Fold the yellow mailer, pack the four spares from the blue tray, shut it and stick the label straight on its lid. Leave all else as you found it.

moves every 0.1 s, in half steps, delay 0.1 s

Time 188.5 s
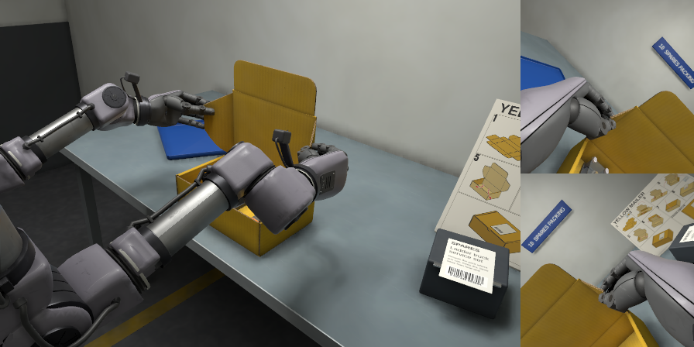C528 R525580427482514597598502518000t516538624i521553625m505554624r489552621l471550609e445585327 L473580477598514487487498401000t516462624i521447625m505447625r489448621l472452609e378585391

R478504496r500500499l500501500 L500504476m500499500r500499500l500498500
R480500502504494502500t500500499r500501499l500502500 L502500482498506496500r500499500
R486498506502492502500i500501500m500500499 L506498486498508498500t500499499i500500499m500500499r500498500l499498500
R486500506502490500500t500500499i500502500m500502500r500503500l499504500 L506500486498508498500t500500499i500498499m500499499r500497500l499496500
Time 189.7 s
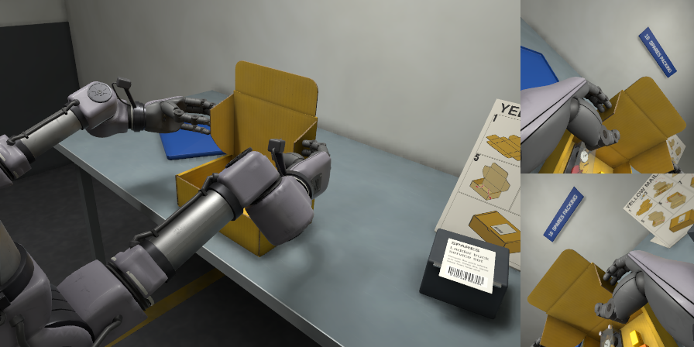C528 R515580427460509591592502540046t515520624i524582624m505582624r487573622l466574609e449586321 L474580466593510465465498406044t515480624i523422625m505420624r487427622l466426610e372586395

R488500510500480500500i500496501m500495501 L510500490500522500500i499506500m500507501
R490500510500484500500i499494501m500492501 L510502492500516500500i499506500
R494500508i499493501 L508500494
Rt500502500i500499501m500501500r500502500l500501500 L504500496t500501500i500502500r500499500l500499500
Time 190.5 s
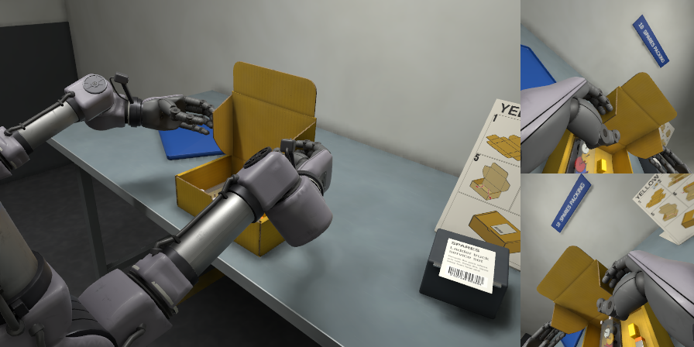C528 R516580422452515587588503548026t516532622i523573625m505574625r487575622l466575609e456585315 L469580467589515456456497410039t515481625i523427625m505425625r487425622l466425610e365585402

R556498482486476492500t499484502i501506500m500505500r500504500l499504500 L478498554508522514500t500504500i501494500m500496500r500497500l499497500
R568496508484462488500t499490501i500501500m500500501r500499500l500499500 L504498568510538516500t500501500i500498500m500499500r500499500l500499500
R582494522484454486500t500492500i500503500m500502500r500502500l500502500 L518494584512548516500t500504500i500496500m500496500r500496500l499496500
R584496526486450486500t500493500i500504500m500504500r500504500l499504500 L522494588514550514500t500505500i500496500m500496500r500495500l499495500
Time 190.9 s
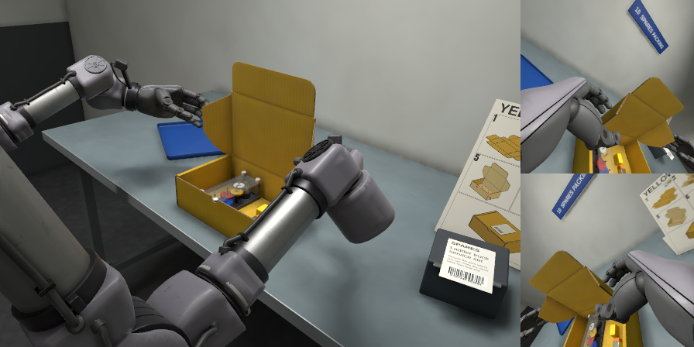C528 R529580421434528570573503568041t515519624i523576625m505576626r487576622l466576609e481576317 L467580480573528438436497423045t515483625i523423625m505423625r487423622l465422610e366577427

R566496542490454488500i501506500m500506499r499506500 L540496568512544512500m500496500
R542496558492462490500m500504500l499504500 L556496544510538510500i500497500
R516500542494478494500t500498500 L542498518506524506500
R502502514
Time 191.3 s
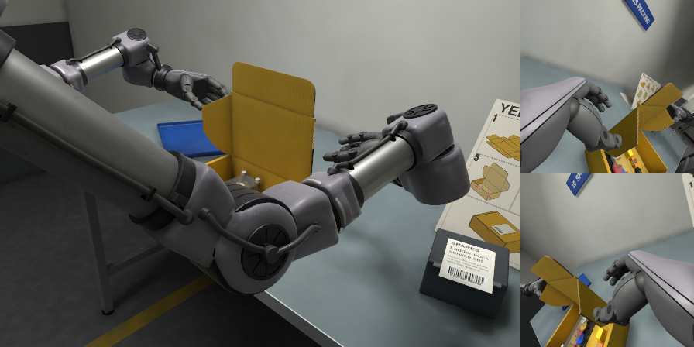C528 R539579430420536548552502585053t515513624i524581625m505581625r486581622l465582609e498559338 L476579491552536422417498444054t515488625i524419626m505419625r486418622l465418610e385560445

hold
hold
R490498524504494494500 L516498488506500496500
R476498540508488492500 L528498472510502492500
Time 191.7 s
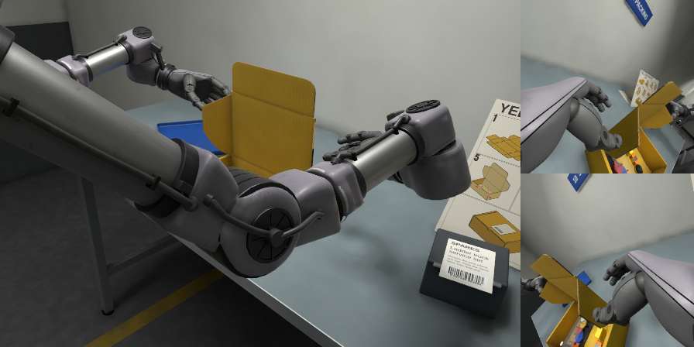C528 R538580431420537547551501586054t515513624i524581625m505581625r486582622l465582609e498558340 L476580489552537423417499444054t515488625i524419625m505419625r486418622l465418610e386560445

R468500534506488494500 L526502464
R470502516502494498500t500501500i500499500m500499500r500499500l500499500 L518502468502504498500t500499500r500501500
R470500514500496500500 L516500470i500501500m500501500l500501500
R472500518500496500500t500502500i500498500m500498500r500498500l500498500 L518498474500504500500t500498500i500502500r500502500l500500499
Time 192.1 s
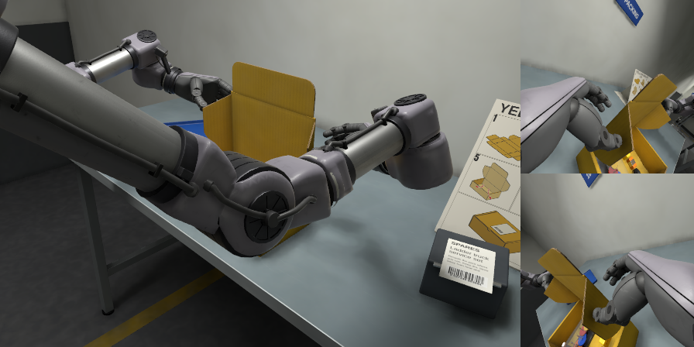C528 R531580436418538543545498589053t515513624i524581625m505581625r486581622l465581609e495558345 L481580482551538423416503446054t515488625i524419626m505419625r486419622l465418610e388563440

R474500520500494500500i500499500m500499500r500497500l501497500 L522500476500506500500i500501500m500501500r500503500l501503500
R474500520t501508500i500496500m500498500r500495500l501495500 L524500478t501492499i500504500m500502500r500505500l501506500
R476500520t501517498i499492499m500496499 L524500478t501483497i499508499m500504499l501505500
R476500522500504500500t502519497i499491499m500495499r500496500l501497500 L522500478498496500500t501481497i499509499m500505499r500504500l501504500
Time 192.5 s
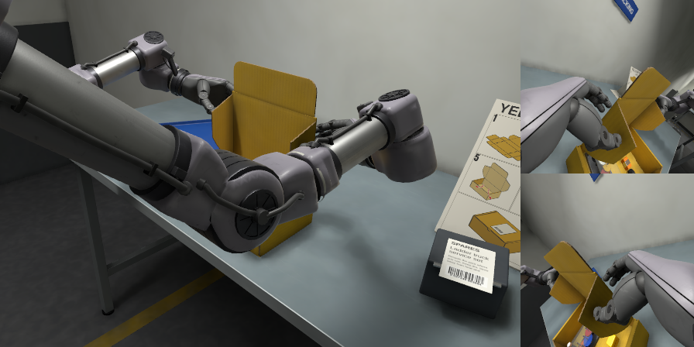C528 R526580440417538541543498590043t515519624i523576625m505578625r487577622l466577609e493559347 L485580477549538421414503448044t515482624i523423625m505421625r487423622l466423610e392564438

R480502524502506504500t501520496i499490499m500494499r500496500l501496500 L524500482496494498500t502477495i499512498m500508499r500504500l501504500
R484502524504508506500t501508499i500496500m500497500 L526502486494492496500t501489498i499508499m500504500
R490500524504510504500t500504500i500495500m500496500r500496500l501496500 L526500490496490496500t501493499i499509499m500505500r500504500l501504500
R492498522502510502500t500502500i500495499m500496500r501494500l501495500 L524500492498490498500t501495500i499508499m500504500r501506500l501505500
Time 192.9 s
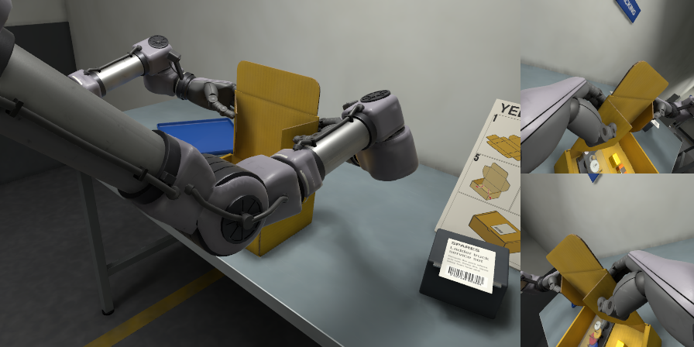C528 R522580445418535546548497588026t515530622i523569624m505573624r487572622l467572609e489561349 L491580474554535423418503443023t515468622i522431624m505428624r487428622l467428610e393566434

R496500516500510500500t501506499m500495500l501495500 L518500496500490500500t501494500i499508499m500505500r501506500l501505500
R498500514500510500500t501508499i500496500m500496500r500495500l501496500 L514500500500490500500t501491498m500505499r500505500l501505500
Rt501509498i500496500m500497500l501497500 L508500498t501490497i500507498m500505499r500504500l501505500
Rt501509498i500495500m500496500r500497500l501497500 Lt501490497i500506499m500505499r500504500l501504500
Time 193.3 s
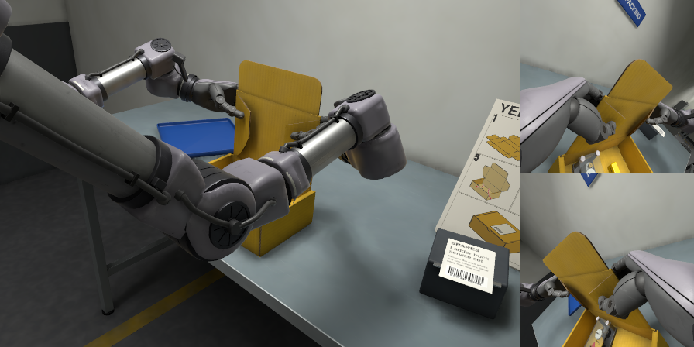C528 R522580448421534551553497585016t515535622i522564624m505567624r488566622l468567609e486563349 L493580474558535427421503439012t516462621i522437624m505434624r488434622l468434610e394567431

Rt501509497i500495499m500496499r500496500l501496500 Lt500498500i500503500m500502501r500504500l501503500
Rt500500501i500500501m500498500 Lt500503502i500501501l500502500
Rt500495502i500502501m500500501r500497500l501497500 L500500500t499507503i500499501r500503500l501503500
Rt500494502r500498500 Lt499506502r500503500
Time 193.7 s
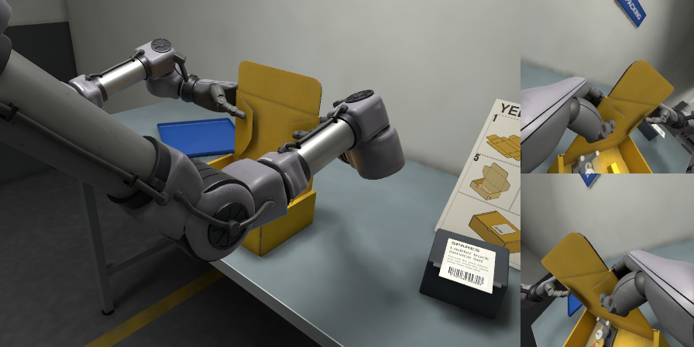C528 R522580448421534551553497585013t515536623i522563625m505564624r488562622l469563609e486563349 L493580474558535427421503439013t515465623i522437625m505436624r488438622l469437610e395567431

Rt500498501r500498500l500498500 Lt499503501i500501500l501503500
Ri500499500m500499500r500498500 L502500500r500502500
Rt500501500l500499500 Lt500499500i500501500
Rl500499500 Lt500499500
Ri500501500 Lm500500501
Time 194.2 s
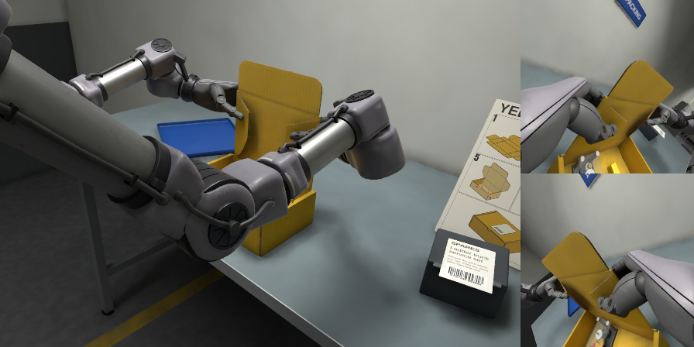C528 R522580448421534551553497585017t515532624i522563625m505564625r488560622l469561609e486563349 L494580474558535427421503439017t514469624i522437625m505436625r488441622l469440610e395567431

Rt500499500 Lt500499500
Li500499500
R502500504498500502500t500503500i500498500m500499500 L502500502498500502500t501496499i500501500m500501500
R504500510490502508500t501509498i500496499m500498499 L506502508490502508500t502490497i500504499m500503499
R504500512488502510500t501514496i499493498m500497499 L508500512488502510500t502483494i499509497m500505498r500503499
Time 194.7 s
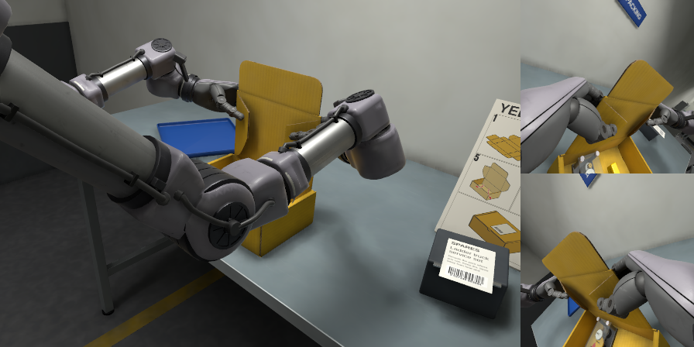C528 R522580449421534550553499585018t515531624i522564625m505563625r488560622l469560609e487562350 L494580474558534426421501439017t514469624i522436625m505437625r488441622l469440610e396565432

R502498510492502506500t501513496m500497499 L506498510492500508500t502482494i499510497
Ri499493498r500498500l500499500 Lt502484494i499510497m500503498r500504498
Rt501507498i499492498m500497499 Lt501491497i500507498r500502499
R496500496504500498500t501510497i499490497m500496499l500499500 L494500498504500496500t502487495i499509497m500502499r500503499
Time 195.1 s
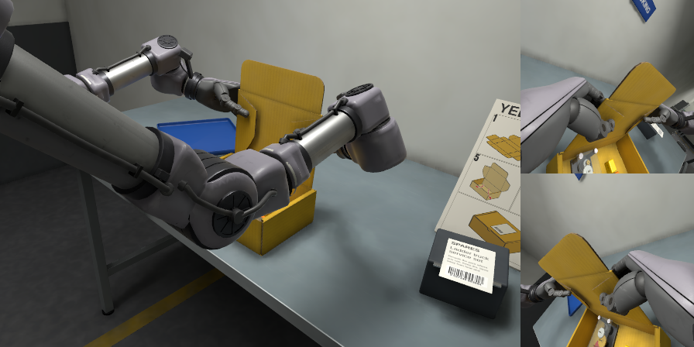C528 R522580450420533550554506584006t515539622i522561624m505561624r488559622l469560609e487561352 L495580475556533424421494439005t515460622i522440624m505440624r488442621l469440610e397564434

R482500490514500488500t502514494i499489496m500495498r500496498 L480500490514500488500r500502499
R462504482524498478500t502514494r500497499 L460502482524500478500t502485494i499510497m500504500l500502500
R440508478532498472500t502515494i499488496m500495498r500496498l500498500 L442508480532500472500t502482493i499512496m500505499r500503499
R430512480536500468500t502518493i499487496 L432512482536500466500t503479491i499514495
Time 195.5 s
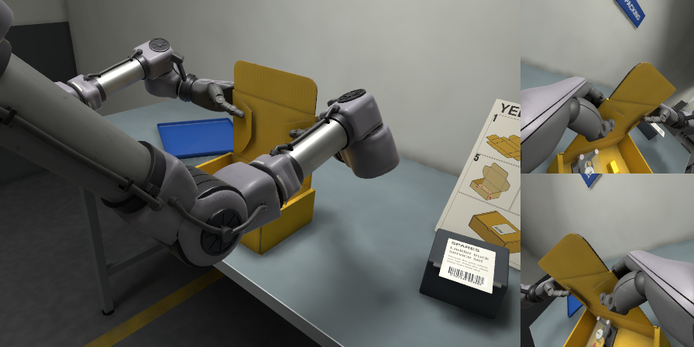C528 R517580448424536553553489584005t515540622i522560624m505559624r488558622l469559609e479570345 L489580473560536428421511439004t515460622i522441624m505441624r488443621l470441610e388571429

R426520482540500466500t503521491i499485495m500494498 L426520484538500464500t503476489i499515494m500506498
R426528484542500464500t503524489i499483494m500493498 L426528484540500462500t503477489r500503499
R430536484542500464500i499483493 L432536484542502462500t503476488i499518493m500508497l500502500
R442538486536498468500t503524489i499482493m500492497l500499500 L442538486536502468500
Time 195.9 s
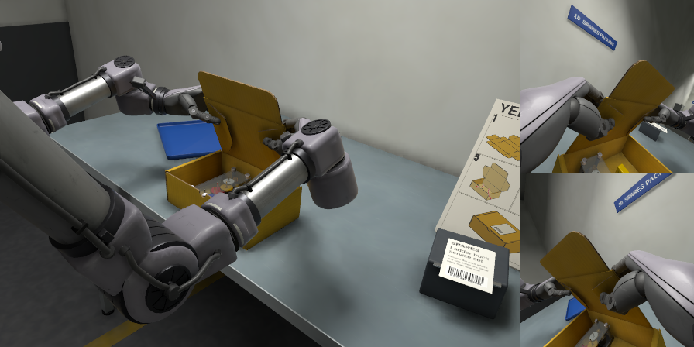C528 R504584444434538565546452575004t515540622i522559625m505559624r488557621l470558609e467578336 L476584469570538439429548448003t516459622i522440625m505441624r488443621l470442610e370577426

R458532492528498474500 L458532492528500474500
R474522494518500482500 L476524494518500482500t502485494i499511496m500505498r500503499
R490512498 L490514498t501497499i500501500m500501500r500501500l500499500
Lt501500500i500499500m500499500r500499500l500498500
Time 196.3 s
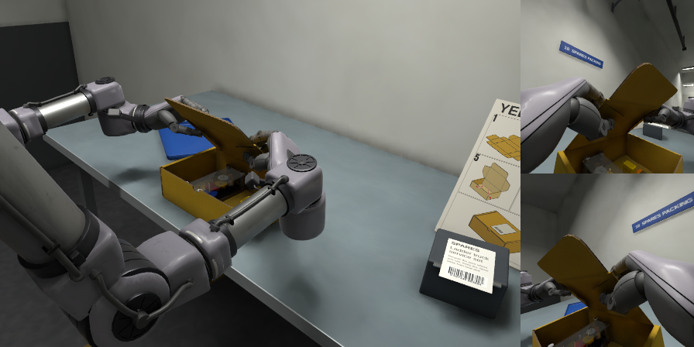C528 R496589442441536572536432564004t515539623i521558625m505558624r488558621l470557609e464580333 L469589468576536446439568459004t515460623i522441625m505441624r488443621l470444609e365578426

R498504504 Lt500500499i500499500
Lt500500499i500499499m500499499l500498500
Lt500501500m500499500r500499500l500498500
Lt500503500i500496500m500496500r500496500l499495500
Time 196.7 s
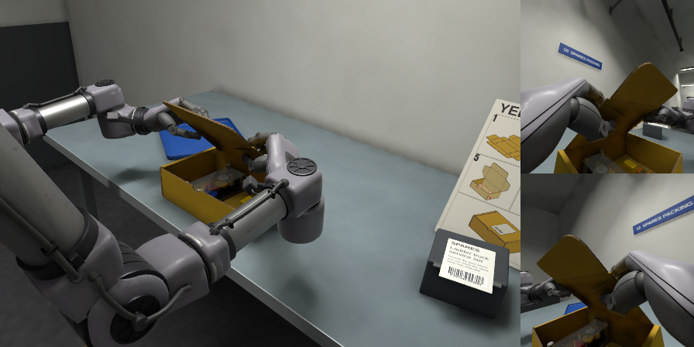C528 R496589442440536572536432564004t515539623i521558625m505558624r488558621l470557609e464580333 L468590468576536446439568459009t516463623i522438625m505439624r488441621l470442610e365578426

Lt499511501i501491500m500491500r499491500l498491500
Lt499517501i501487500m500488500r499488500l497486500
Lt499519500i501490500r499489500
Lt500515500i500495501m500495501l498492500
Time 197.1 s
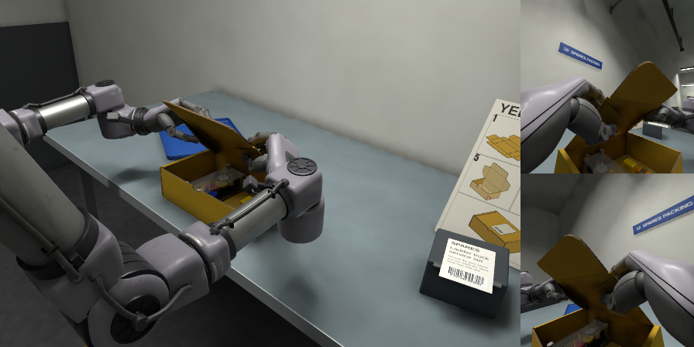C528 R496589442440536572536432564004t515539623i521558625m505558624r488558621l470557609e464580334 L468590468576536446439568459033t515476624i523428625m505429625r487430622l467430610e365578426

Lt500510500i500500501
Lt501505500
Lt501501500i500501500
Lt501498501
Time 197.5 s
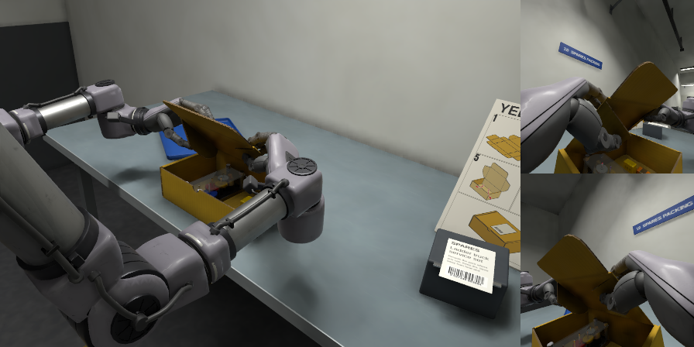C528 R496589442440536572536432564004t515539623i521558625m505558624r488558621l470557609e464580334 L468590468576536446439568459048t515489624i523426626m505426626r487426622l466425610e365578426

Lt501495501
L498498500t501494501
L496498502t501493500
L490496506t500493500
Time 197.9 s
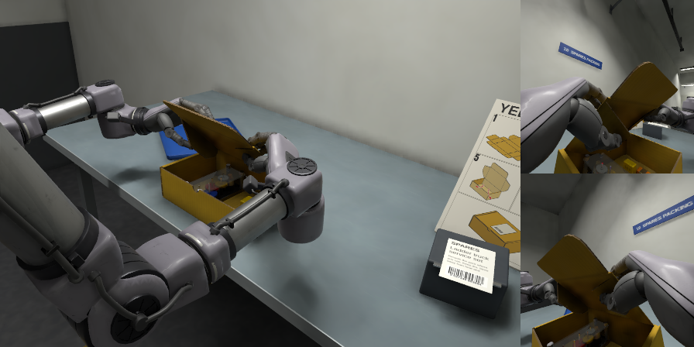C528 R496589442440536572536432564004t515539623i521558625m505558624r488558621l470557609e464580334 L468590468576536446439568459045t515486625i523426626m505426626r487426622l466425610e364578426

L480490514
L470486522t500495500
L462482528t500496500
Rt504525489m500491496 L454480532t500496499
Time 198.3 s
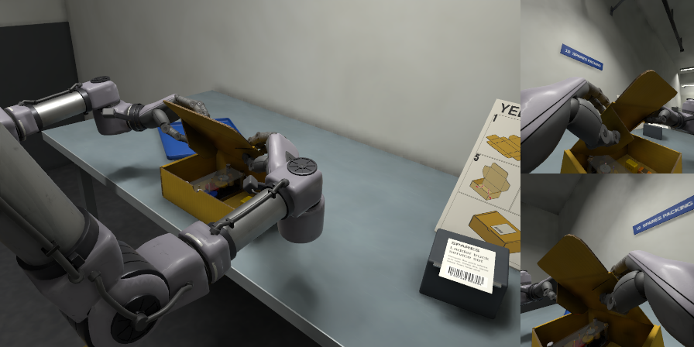C528 R496589442440536572536432564004t515539623i521558625m505558624r488558621l470557609e464580334 L463587471576536446439568459040t515481625i523426626m505426626r487426622l466425610e360576429

L446476536t500498499
L450478534t500501500
L474488520t500503500
L492496506
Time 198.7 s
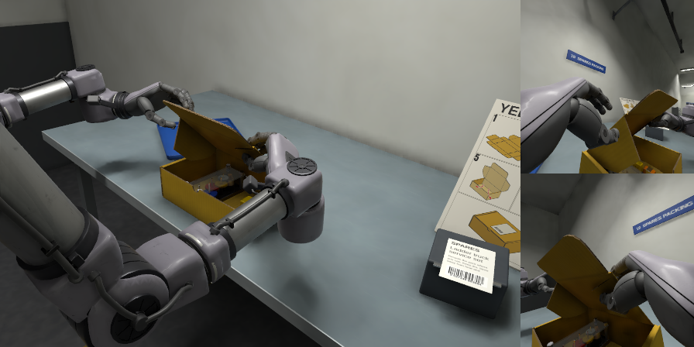C528 R496589442440536572536432564004t515539623i521558625m505558624r488558621l470557609e464580334 L453583478576536446439568459038t515479624i523426626m505426626r487426622l466425610e352573434

hold
hold
hold
L496470494540488488500t500503500i500497500m500498500r500497500l499498500
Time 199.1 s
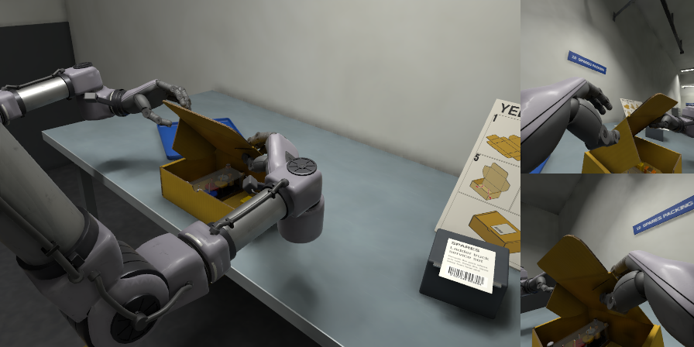C528 R496589442440536572536432564004t515539623i521558625m505558624r488558621l470557609e464580334 L453583478576536446439568459040t515480624i523426626m505426626r487426622l466425610e352573434

L490440486580478478500t500506500i501494500m500494500r499494500l499494500
L486424480598476472500t500509500i501491500m500491500r499491500l498491500
L490420478590480472500t500511500i501490500m500489500r499489500l498490500
L500414468562492478500t500512500i501489500m500489500r499489500
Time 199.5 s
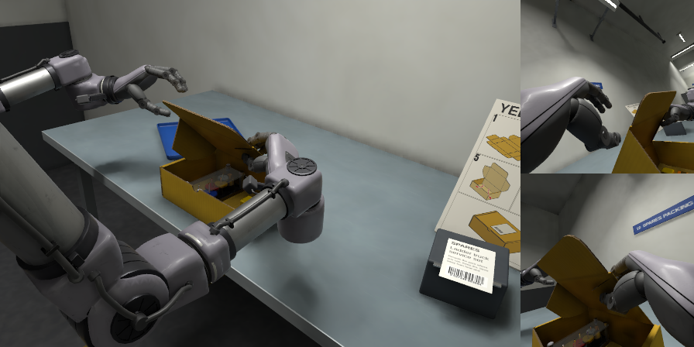C528 R496589442440536572536432564004t515539623i521558625m505558624r488558621l470557609e464580334 L452570477588543481455589496054t515487624i524419626m505419626r486418622l464417610e340572432

L514414454530506484500t500512500i501489500m500489500r499489500l499494499
L538430436506518492500t500511500i501489500m500489500r499489500l498491497
L560450424492526498500t500511500i501490500m500489500r499490500
L574466422488526500500t500511499i501490499m500489499r499489500l498492497
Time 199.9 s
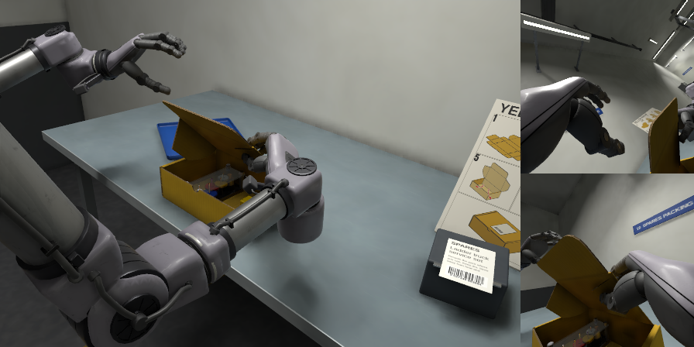C528 R496589442440536572536432564004t515539623i521558625m505558624r488558621l470557609e464580334 L457554465591538483465592516082t515502624i525404626m505404626r485404622l462408608e347575430

L578478422492520502500t500508499i501492499m500491500r499491500l498493497
L582490420496512502500l498493496
L582502422498504500500
L582516424
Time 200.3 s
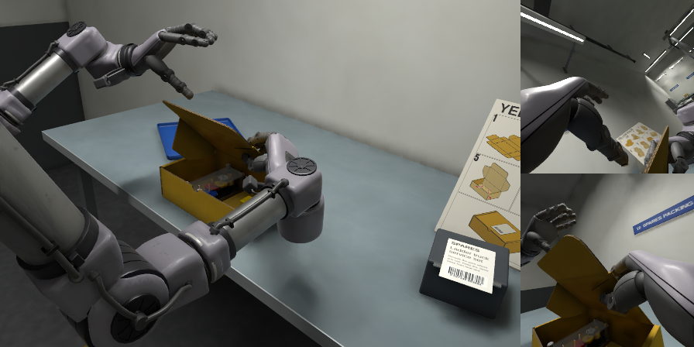C528 R496589442440536572536432564004t515539623i521558625m505558624r488558621l470557609e464580334 L475550448588537470466593516096t515512623i526396625m505394626r484394622l461401605e372582414

L574524428
R500504502496500504500 L538524448
R500504502494500506500 L500522470
R498504502488500510500 L478526480
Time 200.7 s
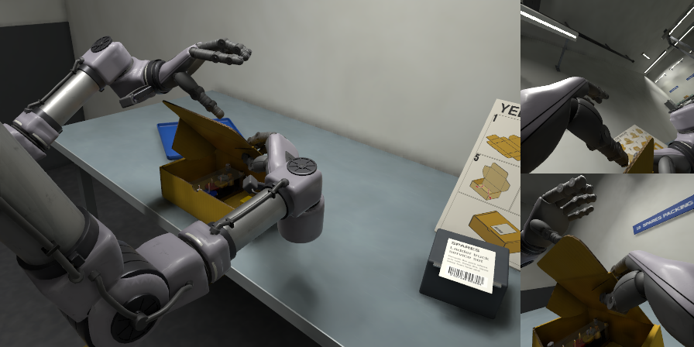C528 R496589442440536571537433565004t515539623i521558625m505558624r488558621l470557609e464580334 L487555435588537470466593515096t515512623i526396625m505394626r484393622l461401605e383583399

R500504502484498514500 L478534478
R500502504482500516500t505525488i499485493m500491495r500497499l500498500 L482542482t502502499
R502500506482500516500t506527487i499487494 L486550488t503503499
R502500504488500512500t507530486i499491496m500493496r500497499l500497499 L492556494t504506498
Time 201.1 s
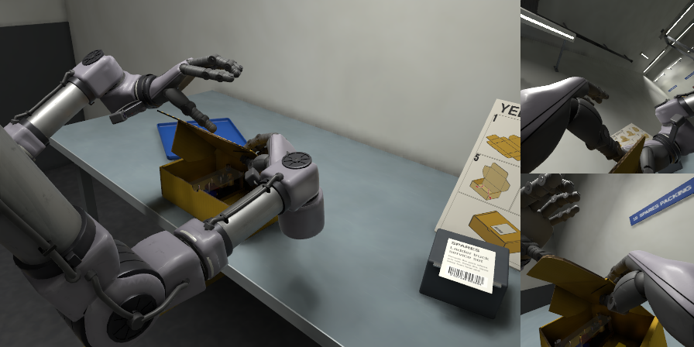C528 R496590442436538567542444572005t513535624i521553623m505556623r488558621l470558610e462581334 L482562430588537470466593516096t513506624i526396625m505394626r484393622l461401605e378584395

R500500504494500508500t509532485i500495498m500495497l501496499 L500562500t504510498
R498502500498500502500t510532486i500497499m500495498 L506564506t503513497
R496504498504500498500r500497499l500495499 L510564510t501515496
R494508496508500496500t511534485i500497499m500495498 L512558514t499515495
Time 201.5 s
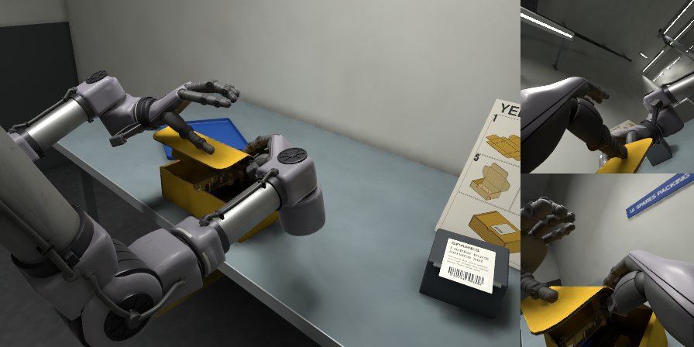C528 R496591442435539566543447573005t511534624i521551622m505556623r488559622l469560610e462581334 L482573431588537470466593516095t518505625i526396625m505394626r484393622l461401605e376585396

R492512494510500494500 L512554514t498515494
R490518494512500492500 L510546512t496513494
R490520492510500492500t510531485i500494497m500493497l500494498 L506536510
R492514494506500496500l500494498 Lt495504498
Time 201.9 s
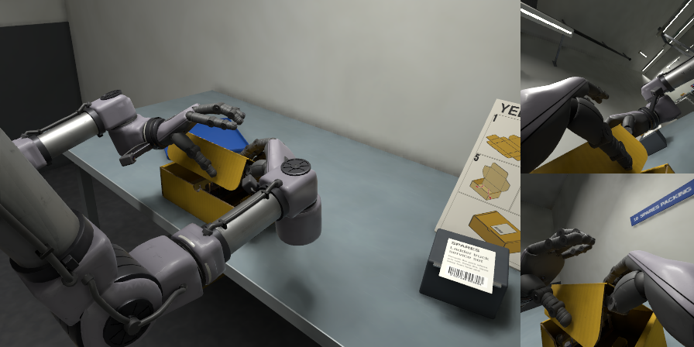C528 R495592440438537570538437567005t513536624i521553623m505558623r488560622l469560610e462581332 L485584432588537469466593515096t519519620i526396625m505394626r484393622l461401605e377584399

R494510498t510530485r500495498l500494498 L500506506t495501500
Rl500496499 Lt494499501
Lt494497501
R496506500 Lt495495501
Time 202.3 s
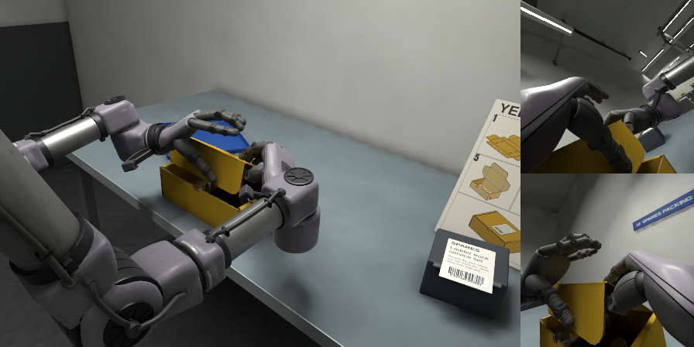C528 R494593440439536571537434566005t513536624i521554623m505558623r488560622l469560609e463581332 L485585433588537469466593515096t516520620i526396625m505394626r484393622l461401605e377584399

Lt495494502
Lt496494502
L500500502t497494502
Lt497493502
